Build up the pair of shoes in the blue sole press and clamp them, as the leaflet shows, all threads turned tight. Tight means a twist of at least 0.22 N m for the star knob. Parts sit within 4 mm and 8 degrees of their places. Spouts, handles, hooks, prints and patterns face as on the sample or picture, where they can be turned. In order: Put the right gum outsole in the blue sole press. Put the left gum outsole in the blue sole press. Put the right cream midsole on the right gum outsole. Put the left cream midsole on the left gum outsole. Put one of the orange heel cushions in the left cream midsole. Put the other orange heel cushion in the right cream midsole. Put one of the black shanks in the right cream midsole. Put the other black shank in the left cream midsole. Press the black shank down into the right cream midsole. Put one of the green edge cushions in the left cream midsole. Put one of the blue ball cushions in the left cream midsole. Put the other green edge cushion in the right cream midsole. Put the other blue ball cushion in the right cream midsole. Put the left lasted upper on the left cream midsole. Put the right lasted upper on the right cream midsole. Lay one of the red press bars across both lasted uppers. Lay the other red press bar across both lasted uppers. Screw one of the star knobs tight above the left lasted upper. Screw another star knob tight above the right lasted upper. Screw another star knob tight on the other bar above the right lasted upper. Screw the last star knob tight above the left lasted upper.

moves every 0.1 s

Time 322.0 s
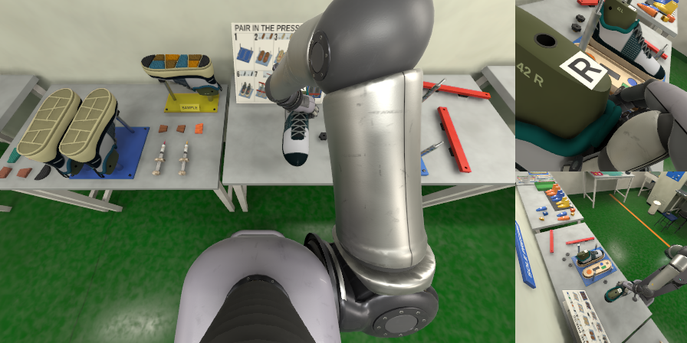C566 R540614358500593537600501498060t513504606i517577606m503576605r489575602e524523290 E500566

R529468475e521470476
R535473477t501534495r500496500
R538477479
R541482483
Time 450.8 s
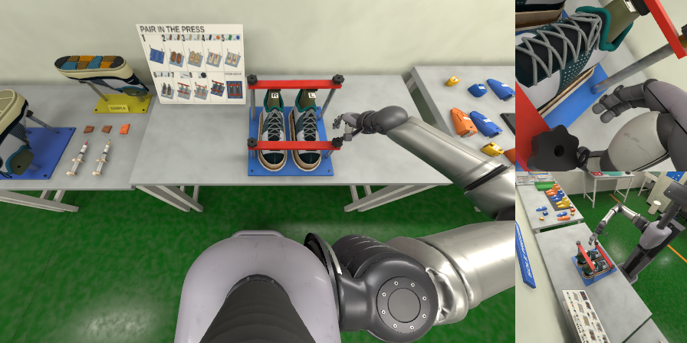C566 R576628342500600500484500599041t509518603i520571606m505571606r492534556e608567252 E500566

R487501475500501500500t499487501
R492501482500503500500t503490501
R496500489t506494500
R497499494t505501500
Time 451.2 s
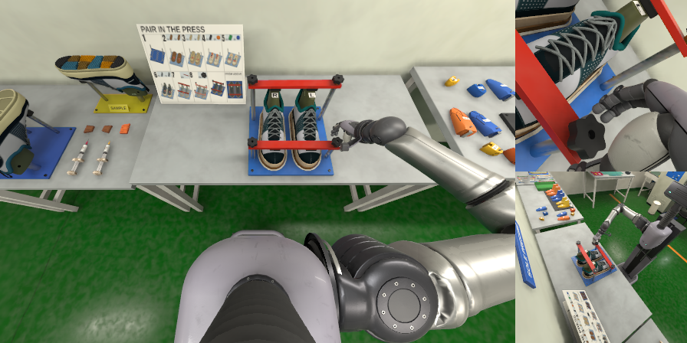C566 R573628336500600500486500599054t509504604i520571606m505571606r492534556e609569247 E500566

Rt503503500
Rt502504500
hold
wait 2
Rt500505500i500497499m500495499
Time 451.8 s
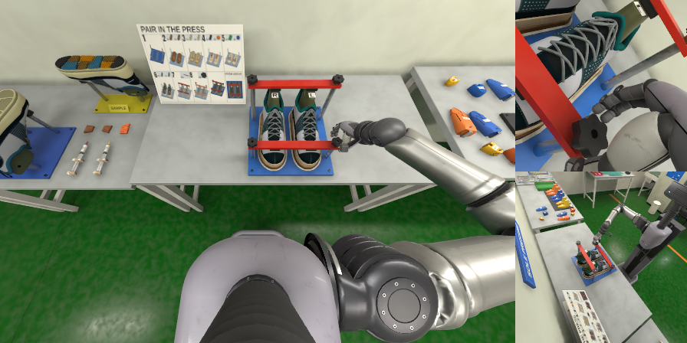C566 R573628335500600500487500599051t513508604i520571606m505571606r492534556e609569247 E500566

Rt500506500
Ri500496500m500495500
Rt500505500i500495500m500495500
Ri500495500m500495500
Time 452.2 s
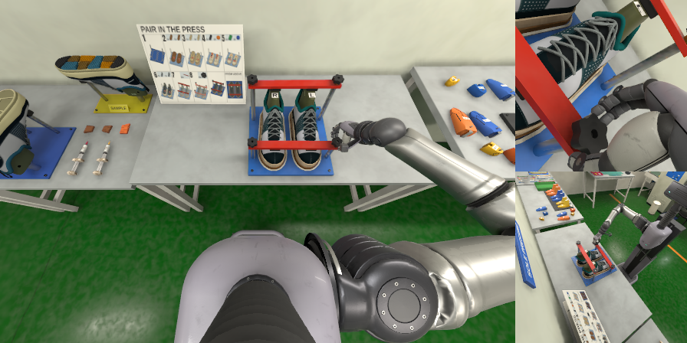C566 R573628335500600500487500599040t513513604i520566605m505565605r492534556e609569247 E500566

Rt500504500i500495500m500495500
Rt500503500i500496500m500495500
Rt500503500i500496500m500501500
Rt500499500i500496500m500501500
Rt500506499i500498500m500496499
